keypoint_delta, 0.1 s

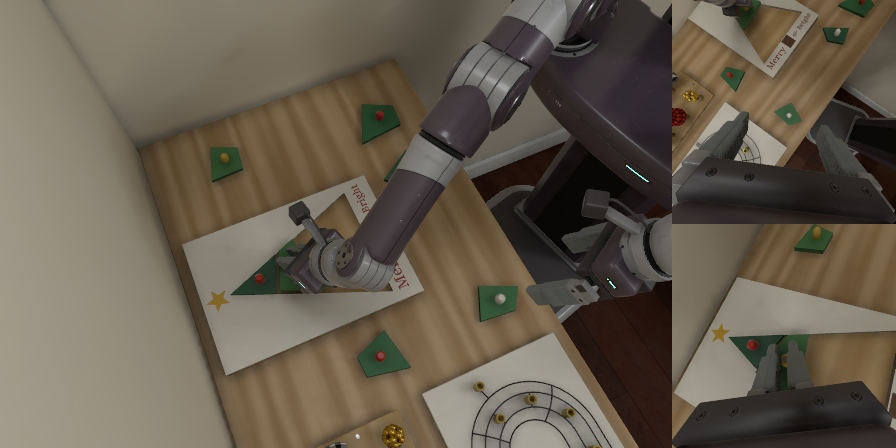R -81 835 324, -52 78 34, 59 4 81, 15. L 297 672 247, -39 90 18, 64 13 76, 94. Camera 892, 0 91 42, 100 0 0

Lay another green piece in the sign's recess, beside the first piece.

R500504500508501512491500489 L500500500
